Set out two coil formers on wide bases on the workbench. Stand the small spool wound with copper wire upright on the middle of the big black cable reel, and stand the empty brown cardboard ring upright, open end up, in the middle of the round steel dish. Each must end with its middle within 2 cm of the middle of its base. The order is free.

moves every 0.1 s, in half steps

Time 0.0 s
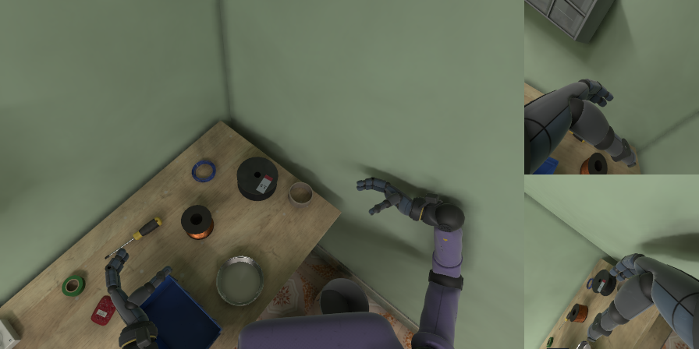C563 R578696332402518487495538592083t517489604i526592607m507592607e649743283 L442661281530520593595495470083t517511604i526408607m507408607e403699201

R501498497 L501498497
R501494497 L501494496
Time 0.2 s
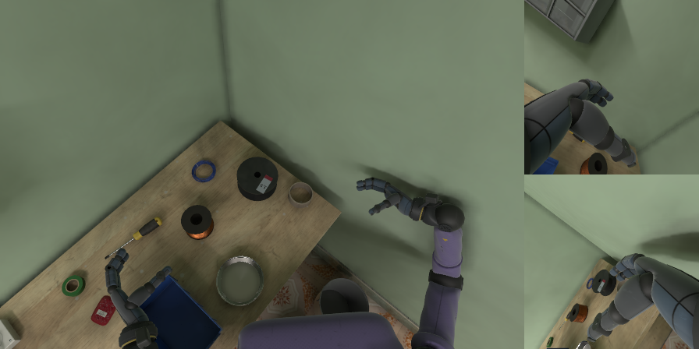C563 R578696332402518487495538592083t517489604i526592607m507592607e649743283 L442661281530520593595494470083t517511604i526408607m507408607e403699201

R501486496e505486494 L501488496e501488496
R500476494e509472489 L500478494e501478491
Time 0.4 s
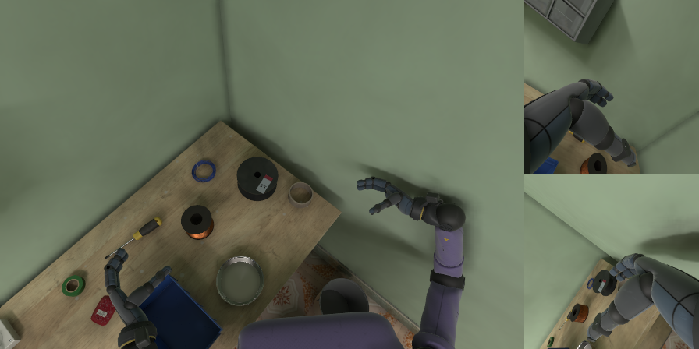C563 R578694332402518487495538592083t517489604i526592607m507592607e649742283 L442660281530520593595495470083t517511604i526408607m507408607e403698201

R502466493502500499500e510462484 L501468491502500499500e502466487
R501462496e505454484 L502462493e503456482
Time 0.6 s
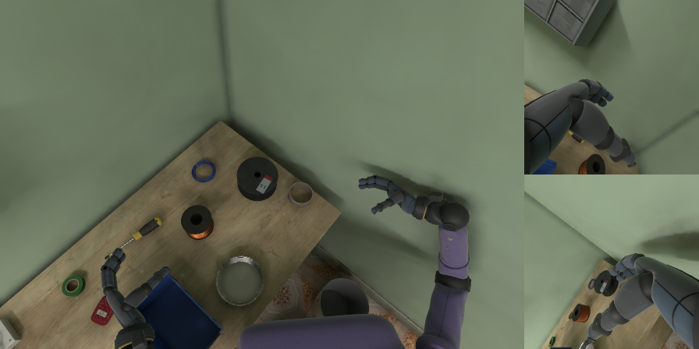C563 R578690331402518487495537593083t517489604i526592607m507592607e650737281 L442656280530519593595495470083t517511604i526408607m507408607e403695199

R501454497e503446484 L501454496e505444477
R501448497e502444487 L499448496e508438472
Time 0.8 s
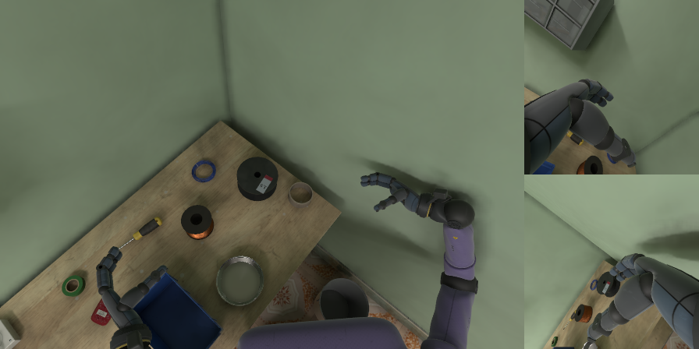C563 R578685331402518487495538593083t517489604i526592607m507592607e651731279 L442651280530519593595495470083t517511604i526408607m507408607e404689196

R501446497e499444490 L501446497e509436474
R501454497e498450488 L501452497e506442479
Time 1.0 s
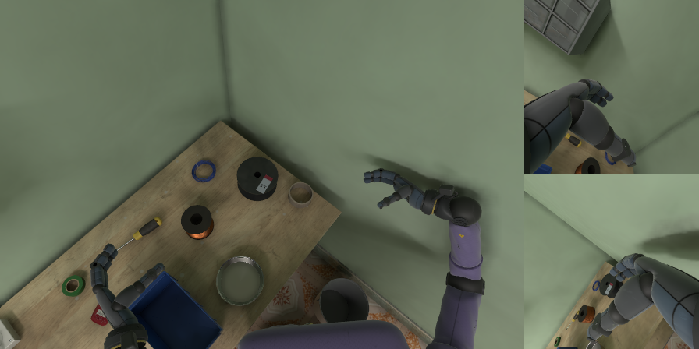C563 R578680331402518487495537593083t517489604i526592607m507592607e651725278 L442645280530519593595495470083t517511604i526408607m507408607e405682193

R499454498e498450488 L501454497e507444481
R501458497e498454488 L501458496e505448484
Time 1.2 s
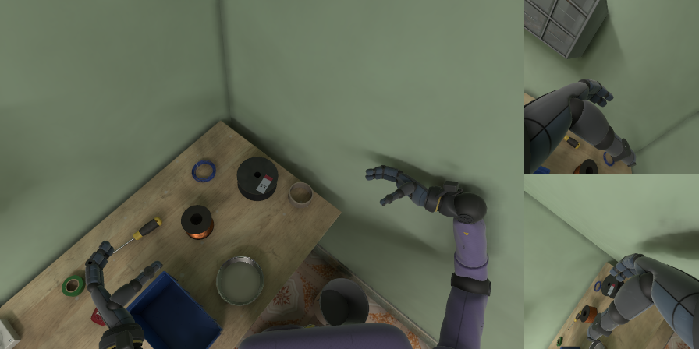C563 R578676331403518487495538592083t517489604i526592607m507592607e651719277 L442642280530519593595495470083t517511604i526408607m507408607e406676191

R501456497e496456489 L501458496e505448484
R499460498e496458489 L501458497e504448486
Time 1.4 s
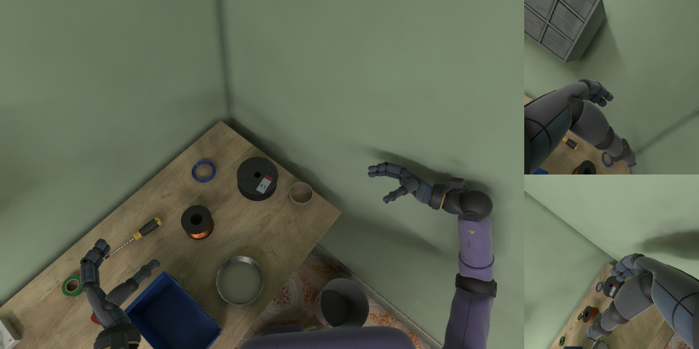C563 R578671331402518487495538593083t517489604i526592607m507592607e651714275 L442637280530519593595495470083t517511604i526408607m507408607e406671189

R499460498e496456489 L499460498e504448486
R501458497e496454489 L499458498e504446486
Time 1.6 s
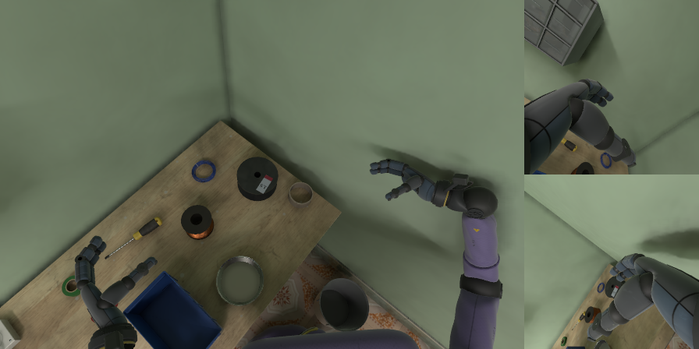C563 R578667331402518487495538593083t517489604i526592607m507592607e650709274 L442632280530520593595495470083t517511604i526408607m507408607e407665188

R501454497e496450489 L501454497e506442486
R501458497e496452489 L501456497e505444488
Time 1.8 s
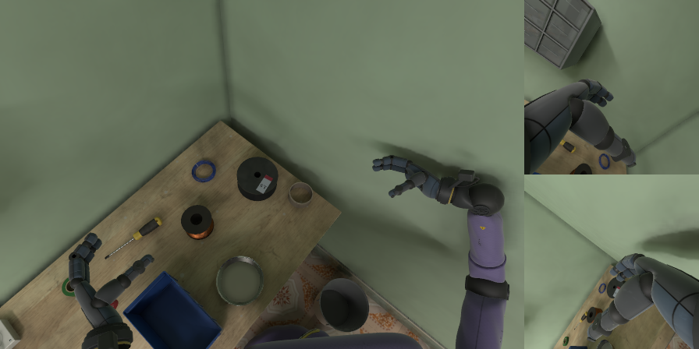C563 R578662331402518487495538592083t517489604i526592607m507592607e650704273 L442628280530519593595495470083t517511604i526408607m507408607e407659186

R501456497e496452489 L499454498e505444488
R499454498e495450491 L499454498e505442488
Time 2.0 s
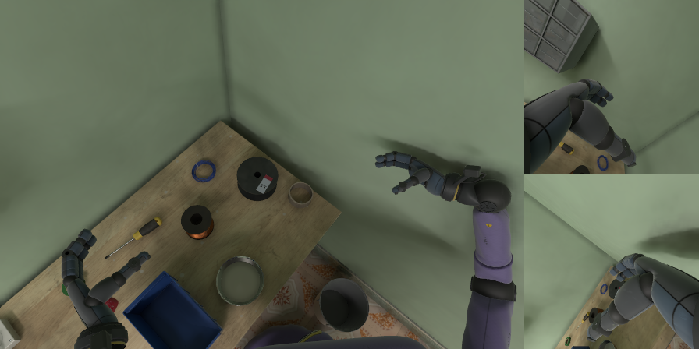C563 R578657331402518487495538593083t517489604i526592607m507592607e650699271 L442623280530519593595495470083t517511604i526408607m507408607e408653184

R499454498e495450491 L501454497e505444490
R502456499e497452490 L501456497e505446490
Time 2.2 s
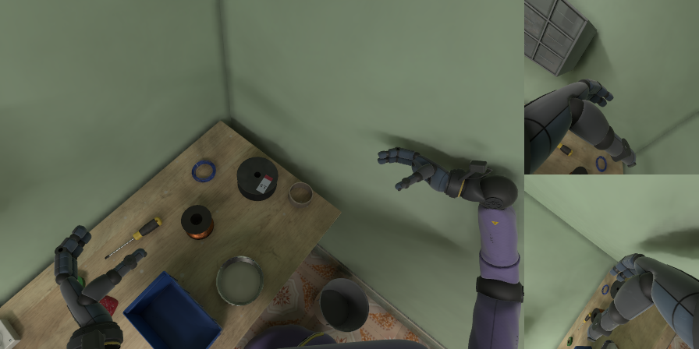C563 R578652331402518487495538593083t517489604i526592607m507592607e650693270 L442618280530520593595495470083t517511604i526408607m507408607e408647183

R502456499e496454493 L501456497e506446492
R499460498e496456493 L501460497e504450492
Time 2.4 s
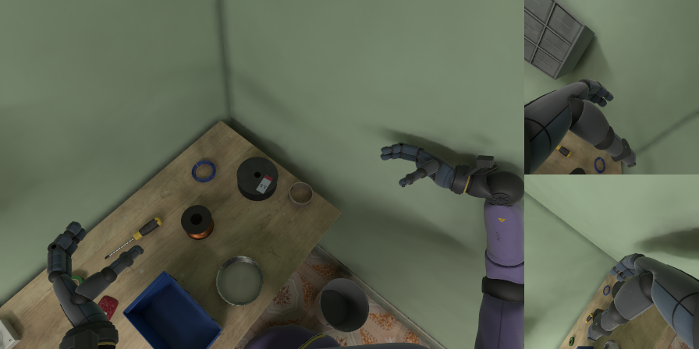C563 R578648331402518487495538593083t517489604i526592607m507592607e649688269 L442614280530520593595495470083t517511604i526408607m507408607e409642182

R499460498e498456492 L499460498e503450495
R501456497e498454492 L500456500e505448494
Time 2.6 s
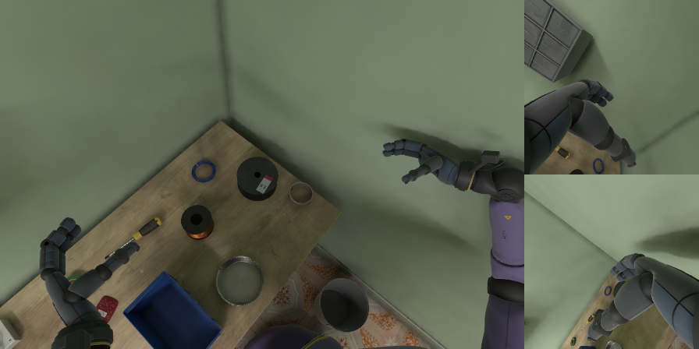C563 R578644331402518487495538593083t517489604i526592607m507592607e649683268 L442610280530520593595495470083t517511604i526408607m507408607e409637181

R501462497e496458493 L501460497e505450494
R502460499e496456493 L501460497e505450494
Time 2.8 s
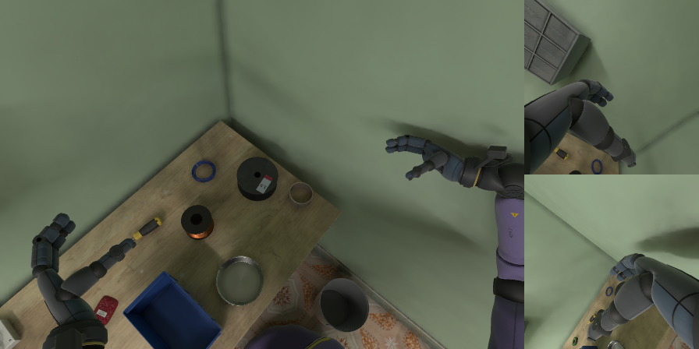C563 R578640331402518487495538593083t517489604i526592607m507592607e649678267 L442606280530520593595495470083t517511604i526408607m507408607e409631180

R502460499e496454493 L499460498e503450497
R501454497e498450492 L500454500e503446497
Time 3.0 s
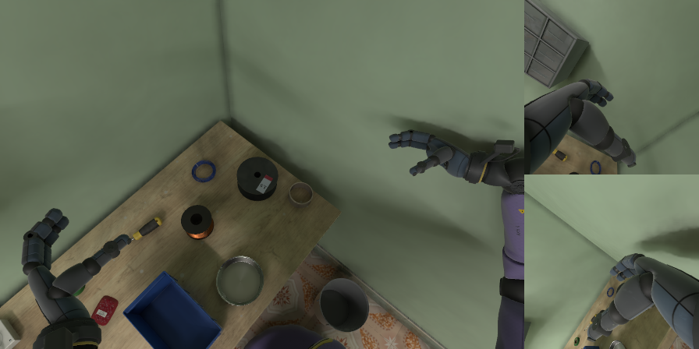C563 R578636331402518487495538593083t517489604i526592607m507592607e649673267 L442601281530520593595495470083t517511604i526408607m507408607e410626180

R499458498e498450492 L502456499e504448499
R500462500e498454492 L501462497e502452499
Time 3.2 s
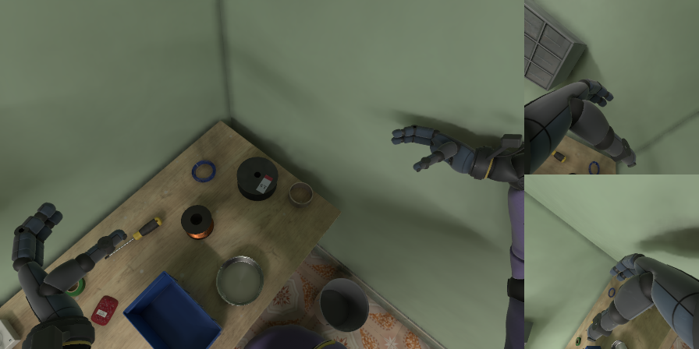C563 R578631332402518487495538593083t517489604i526592607m507592607e649668266 L442597281530520593595495470083t517511604i526408607m507408607e410620179

R502470499e500460492 L499470498e498460501
R501480497e500474494 L500480500e499472503
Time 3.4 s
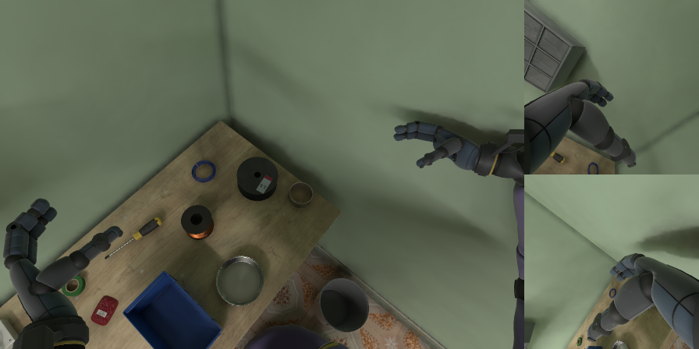C563 R578628332402518487495538593083t517489604i526592607m507592607e649663265 L442594281530520593595495470083t517511604i526408607m507408607e410616179

R502490499e499486498 L502488499e501486504
Re501494502 L502494499e501494504
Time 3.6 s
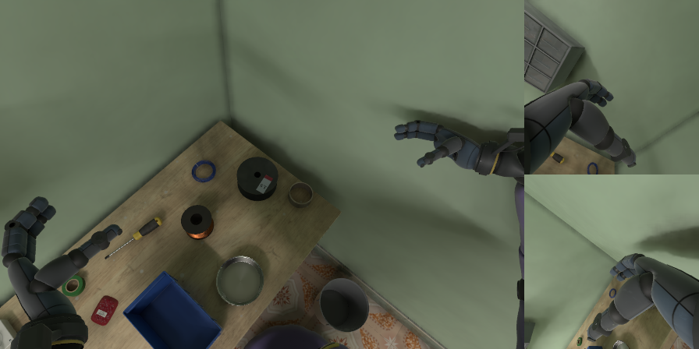C563 R578628332402518487495538592083t517489604i526592607m507592607e649662264 L442593281530520593595495470083t517511604i526408607m507408607e409615179

Le501498502
L501496496500500500500
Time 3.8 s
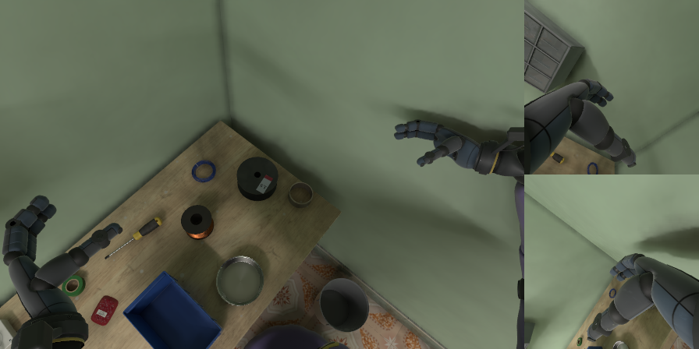C563 R578628332402518487495538592083t517489604i526592607m507592607e649661264 L442594282530520593595495470083t517511604i526408607m507408607e409615179

hold
hold
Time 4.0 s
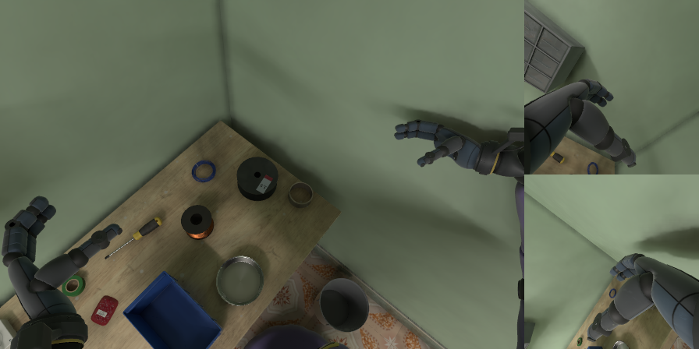C563 R578628332402518487495538592083t517489604i526592607m507592607e649661264 L442594281530520593595495470083t517511604i526408607m507408607e409615179

R488512487500506500500t500503501i500498500m500499500
R472528477500512500500t500509502i500494501m500497500
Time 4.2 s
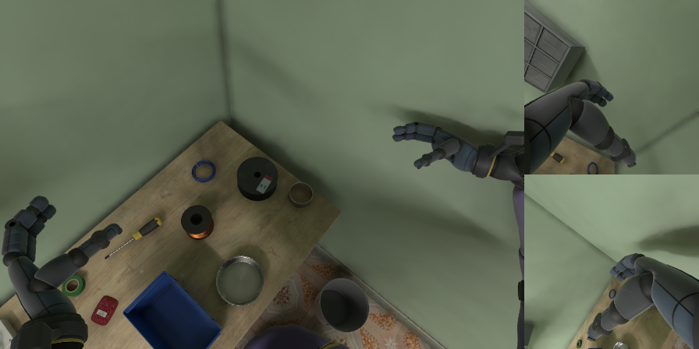C563 R576630331402518490498538593083t517490605i526591607m507591607e650662263 L442594281530520593595495470083t517511604i526408607m507408607e409615179

R455548464500518500500t500504501i500495500m500495500
R444560457500524500500t500506501i500495500m500495500
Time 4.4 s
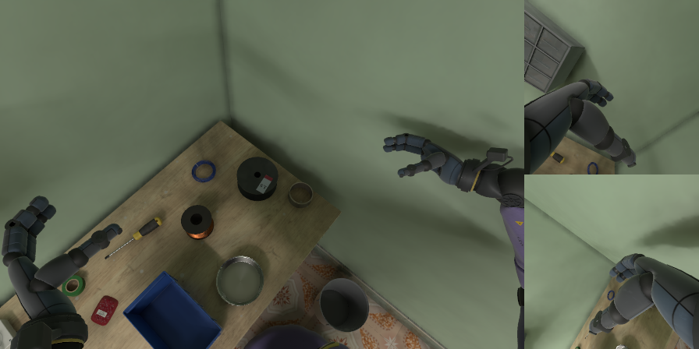C563 R571636327402518498505538592077t517495606i526588607m507588607e651666261 L442593281530520593595495470083t517511604i526408607m507408607e409615179

R436568451500526500500t500504500i500496500m500496500
R434570450500526500500i500490500m500490500
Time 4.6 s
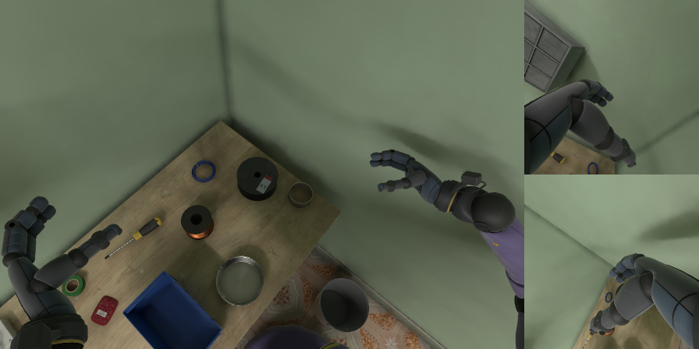C563 R566642323402519505512538592074t517497606i526586607m507586607e652670259 L442593281530520593595495470083t517511604i526408607m507408607e409615179

R434568451499526503500t500504500i500495500m500495500
R442562455499524503500t500503500i500496500m500496500
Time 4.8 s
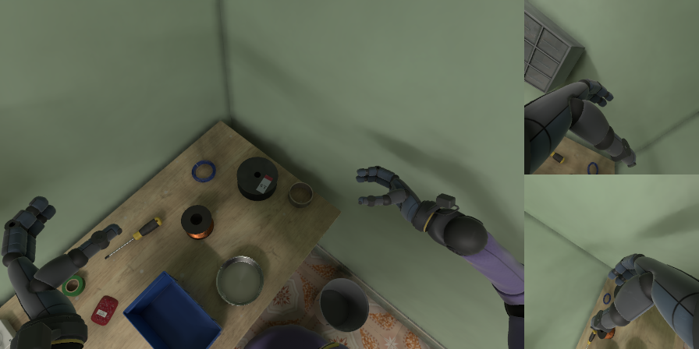C563 R559650318403518515521538590066t517499606i526580607m507580607e650675259 L442593281530520593595495470083t517511604i526408607m507408607e409615179

R456548466500518500500t500503500i500496500m500496500
R469530476500512500500t500503500i500495500m500495500
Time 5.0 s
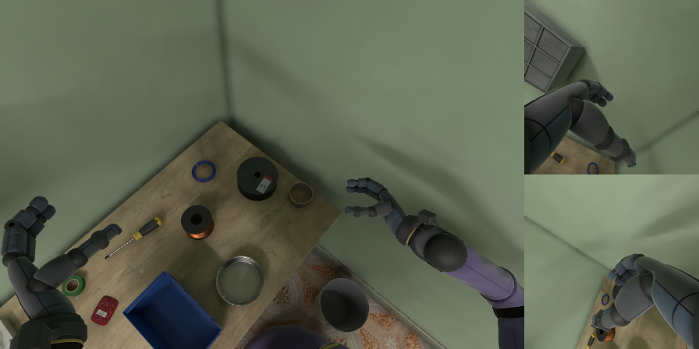C563 R553657314404518523528538588062t517501606i526579607m507579607e647680259 L442594281530520593595495470083t517511604i526408607m507408607e409615179

R486514488500508500500t500503500
Rt500502500i500499500m500499500
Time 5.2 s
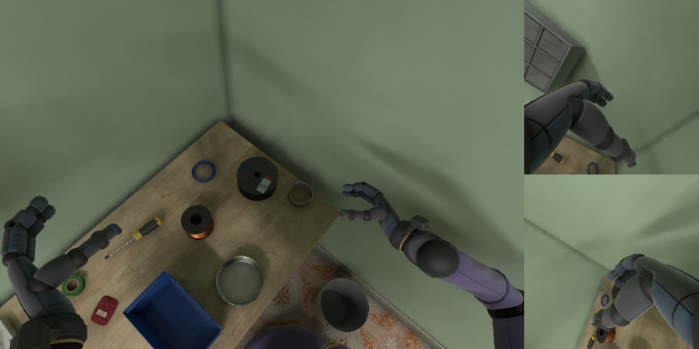C563 R551658313405518525530538587058t517503606i526576607m507576607e645682259 L442594281530520593595495470083t517511604i526408607m507408607e409615179

Rt500511500i500493499m500496500
Rt500502500i500498500m500499500
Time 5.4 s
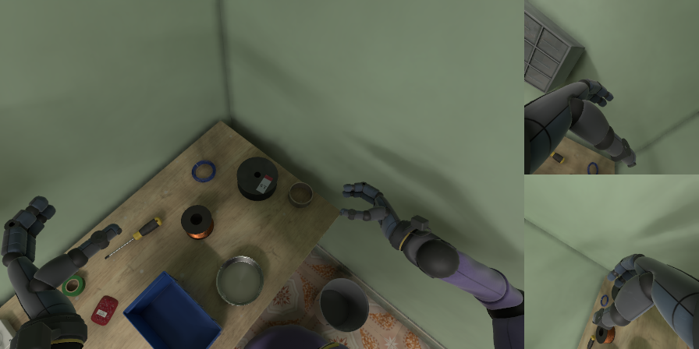C563 R551658313405518525530538587052t517507606i526574607m507574607e645682259 L442593281530520593595495470083t517511604i526408607m507408607e409615179

Rt500510500i500492499m500496500
Rt500496500i500502500m500502500
R503494495
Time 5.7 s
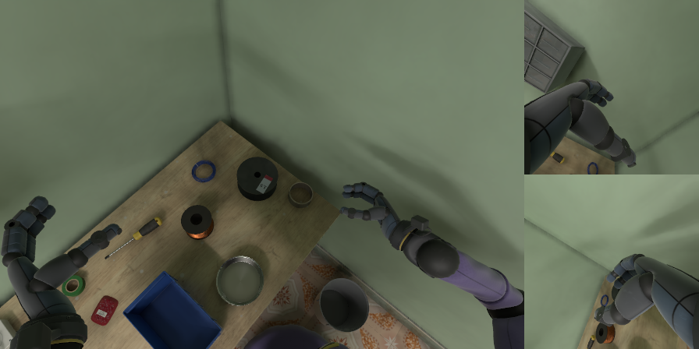C563 R551658313405518525530538587046t517510606i526572607m507572607e645682259 L442593281530520593595495470083t517511604i526408607m507408607e409615179

hold
hold
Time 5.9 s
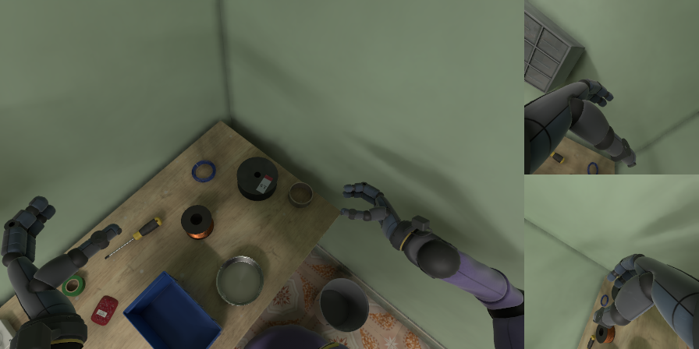C563 R551658313405518525530538587054t517505606i526575607m507575607e645681259 L442593281530520593595495470083t517511604i526408607m507408607e409615179

hold
hold
R501496497499498503500
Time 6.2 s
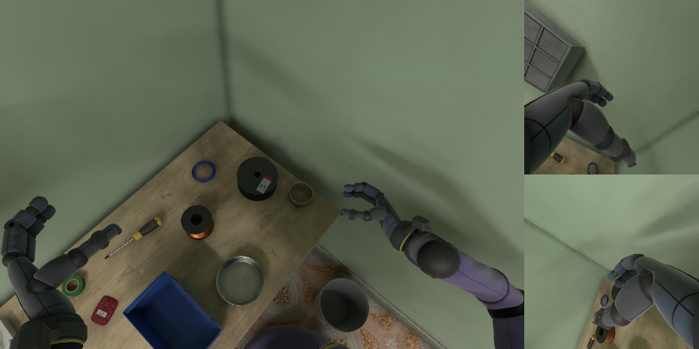C563 R551658313405518525530538587055t517505606i526575607m507575607e645681259 L442593281530520593595495470083t517511604i526408607m507408607e409615179

R497498497495498506500
R492500496491498511500
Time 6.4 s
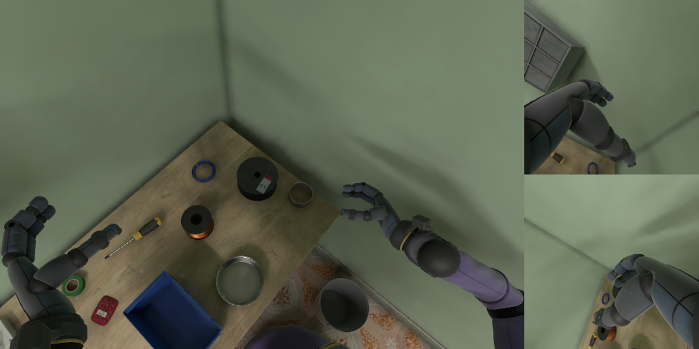C563 R551658313404516524528541587055t517505606i526575607m507575607e645682259 L442593281530520593595495470083t517511604i526408607m507408607e409615179

R486502494485496517500e494508500
R479504494479492526500e494506502
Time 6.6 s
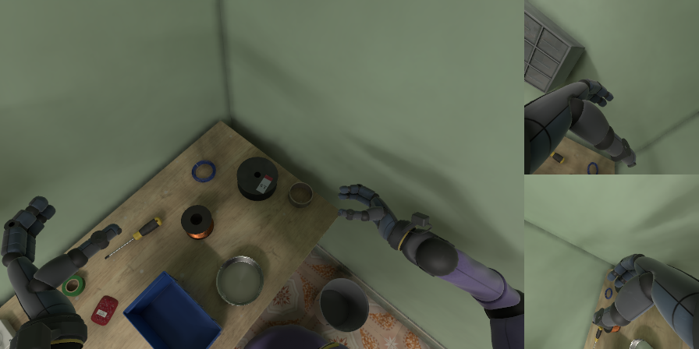C563 R549658312403510521523549584055t517505606i526575607m507575607e644683259 L442593281530520593595495470083t517511604i526408607m507408607e409615179

R475504493472492532500e492508502
R472502492463492537500e490508501
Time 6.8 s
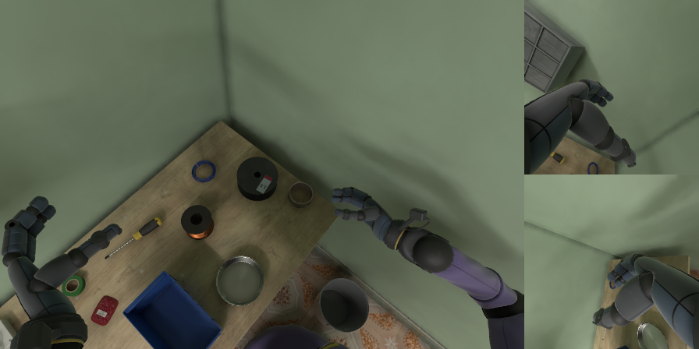C563 R546658312402500517514561578055t517505606i526575607m507575607e643684259 L442594281530520593595495470083t517511604i526408607m507408607e410615179

R470500493457492543500e488508502
R468498493452492549500e487512500
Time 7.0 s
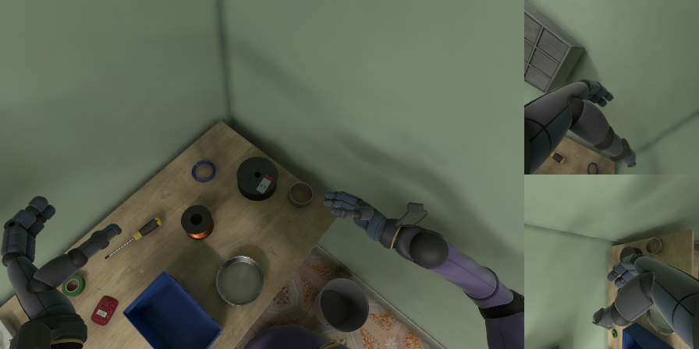C563 R542658311402487516500575566055t517505606i526575607m507575607e642684259 L442594281530520593595495470083t517511604i526408607m507408607e410615179

R469498495443492553500e485514500
R470494499436492558500e484514501
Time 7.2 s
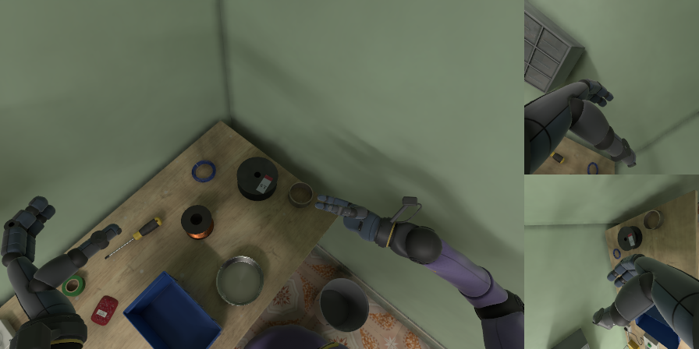C563 R539657311406470518482586547055t517505606i526575607m507575607e640686259 L442593281530520593595495470083t517511604i526408607m507408607e409615179

R473492502429492562500e482514502
R478490509422494564500e481514500
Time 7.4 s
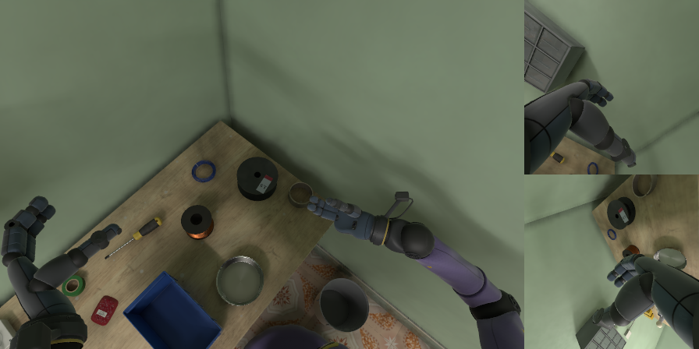C563 R536656312414456526461589522055t517505606i526575607m507575607e638687259 L442593281530520593595495470083t517511604i526408607m507408607e410615179

R482492516415496569500e480516498
R489494524411496570500e479516498
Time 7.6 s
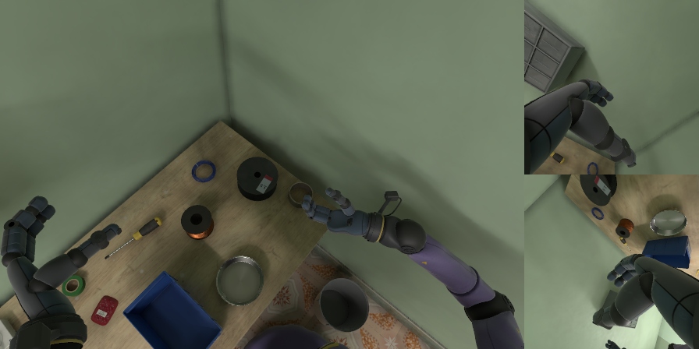C563 R534655315427446542438578493055t517505606i526575607m507575607e636689259 L442593281530520593595495470083t517511604i526408607m507408607e409615179

R496496535406496574500e479518498
R501502544402498575500e477518499
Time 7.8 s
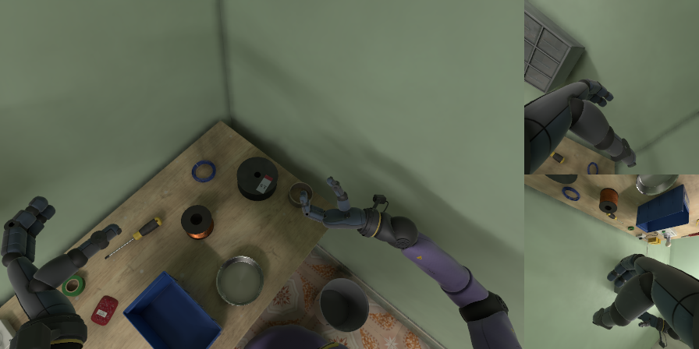C563 R534655320441447561420551468055t517505606i526575607m507575607e634691259 L442594281530520593595495470083t517511604i526408607m507408607e409615179

R505512551398498576500e476518497
R511520555396500577500e475518495
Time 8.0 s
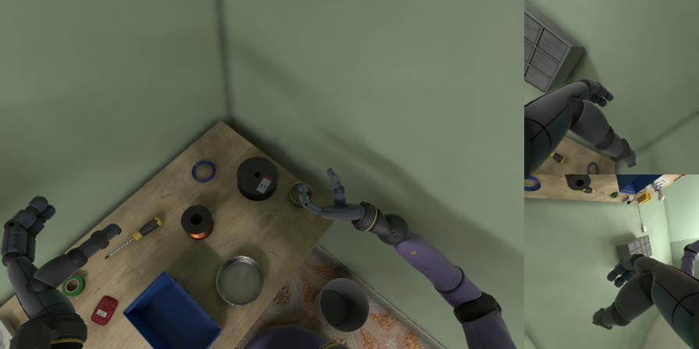C563 R535658327454460579412512455055t517505606i526575607m507575607e631693259 L442593281530520593595495470083t517511604i526408607m507408607e410615179

R517532560395502579500e474518496
R519544561397504581500
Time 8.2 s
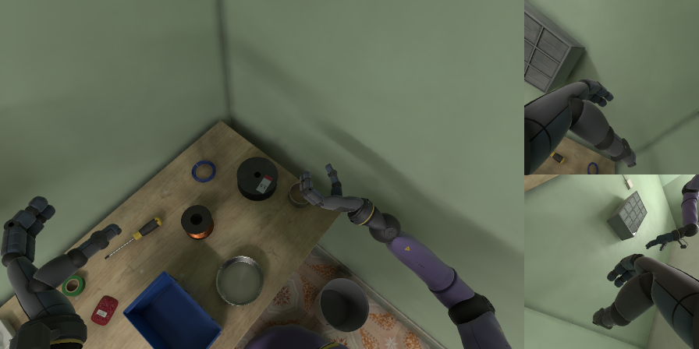C563 R537663334464483592414468460055t517505606i526575607m507575607e629695258 L442593281530520593595495470083t517511604i526408607m507408607e409615179

R522556562399506580500
R525570559401508579500
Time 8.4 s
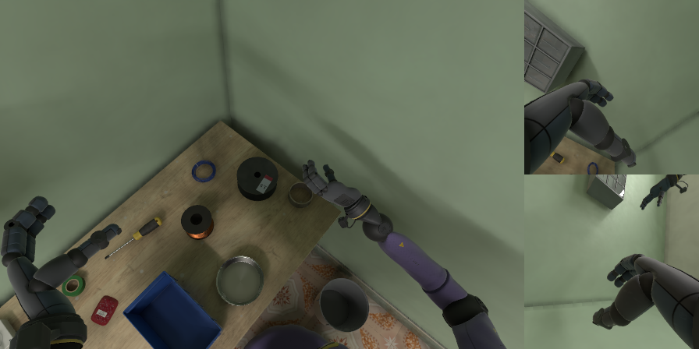C563 R539668340467503594423441475055t517505606i526575607m507575607e626696258 L442593281530520593595495470083t517511604i526408607m507408607e409615179

R525582553403512579500
R525590547407516578500e477514495
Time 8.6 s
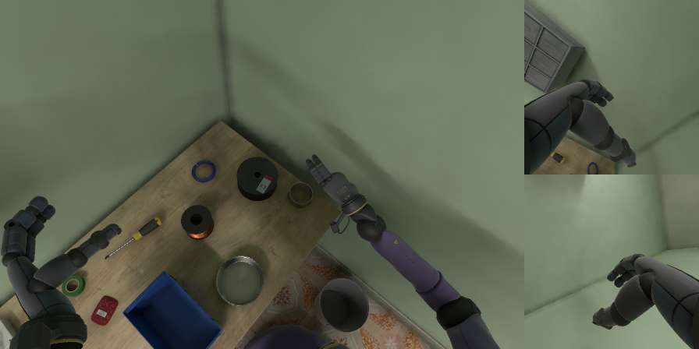C563 R542680347466533588451414514055t517505606i526575607m507575607e623699256 L442593281530520593595495470083t517511604i526408607m507408607e409615179

R525596538412520574500e480510498
R524600528419524568500e480510496
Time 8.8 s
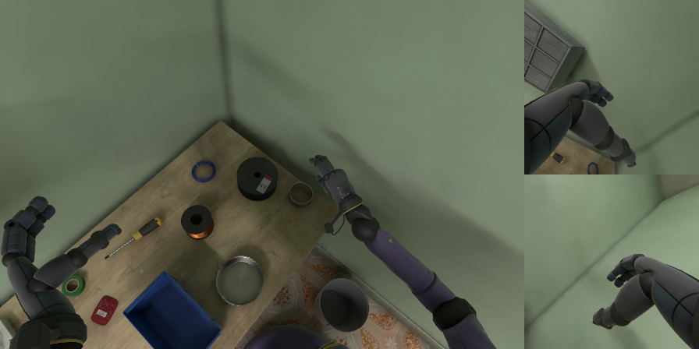C563 R544689350463547580470412538055t517505606i526575607m507575607e621700256 L442594281530520593595495470083t517511604i526408607m507408607e410615179

R523600520424526564500e479510494
R520600510429528560500e479510494
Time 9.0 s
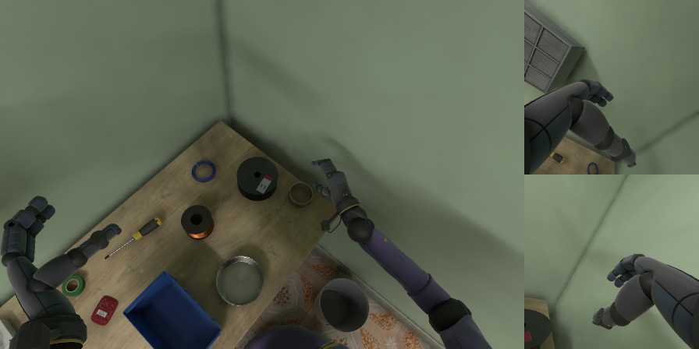C563 R546704353455562565501428569055t517505606i526575607m507575607e619701255 L442593281530520593595495470083t517511604i526408607m507408607e410615179

R517596501435528552500e482510495
R515592495441528546500e484508495
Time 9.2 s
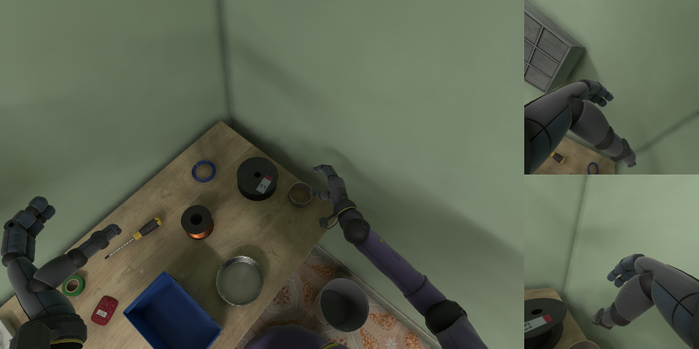C563 R548715352450567554520449583055t517505606i526575607m507575607e617703254 L442594281530520593595495470083t517511604i526408607m507408607e409615179

R513582489447528540500e484506497
R512572484454526533500e486506496
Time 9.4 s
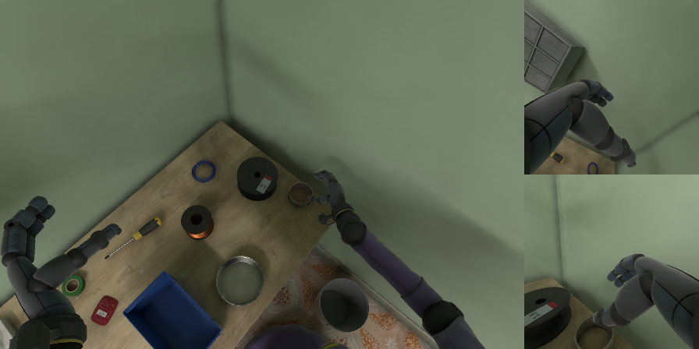C563 R549724351445570546536469588055t517505606i526575607m507575607e616703254 L442593281530520593595495470083t517511604i526408607m507408607e410615179

R509562482460524527500e489504497
R507552483467520523500e489502497
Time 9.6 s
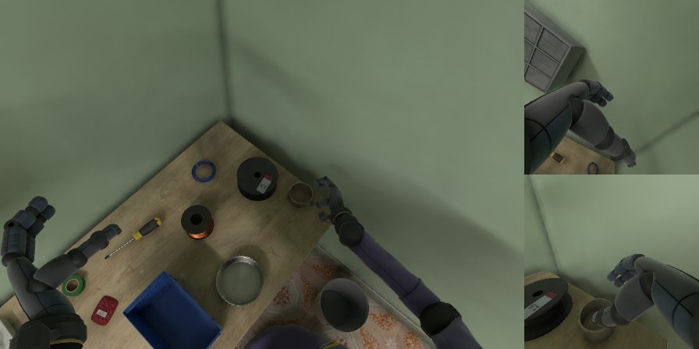C563 R549730349442570541545486588055t517505606i526575607m507575607e614704253 L442593281530520593595495470083t517511604i526408607m507408607e410615179

R505540484474516517500e491502499
R505528488482512510500e494502500
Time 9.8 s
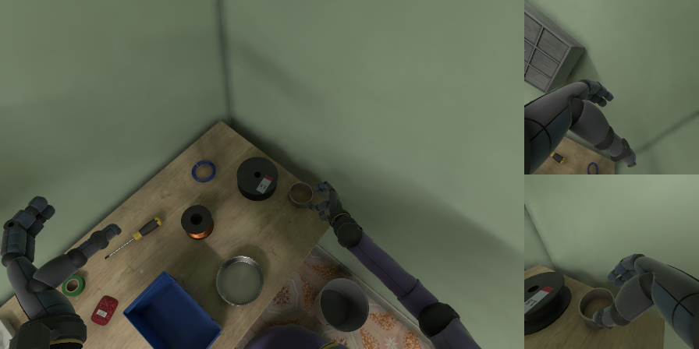C563 R550735347441571538551496586055t517505606i526575607m507575607e614704253 L442594281530520593595495470083t517511604i526408607m507408607e409615179

R504516492490508507500e494500502
hold
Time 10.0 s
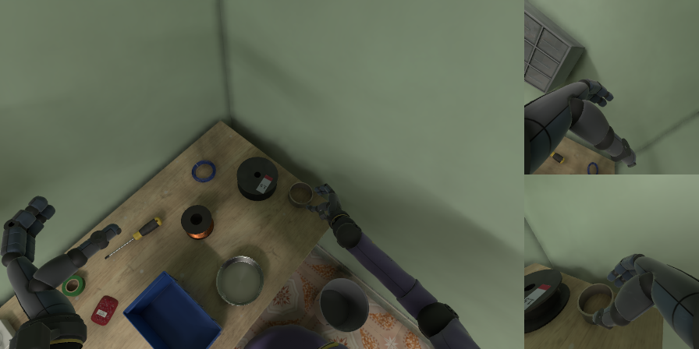C563 R550736347440571538553500585055t517505606i526575607m507575607e613705253 L442593281530520593595495470083t517511604i526408607m507408607e410615179

hold
hold
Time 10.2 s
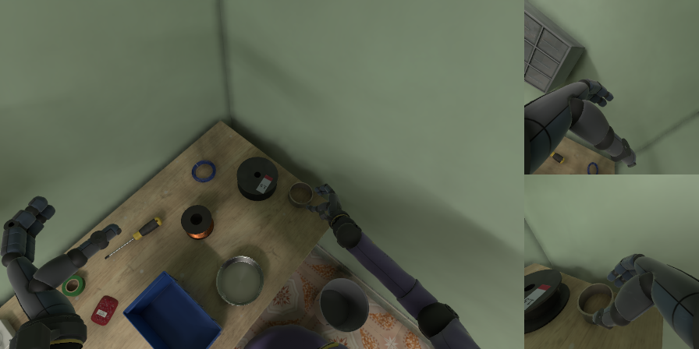C563 R550736347440570538553500585055t517505606i526575607m507575607e613705253 L442593281530520593595495470083t517511604i526408607m507408607e409615179

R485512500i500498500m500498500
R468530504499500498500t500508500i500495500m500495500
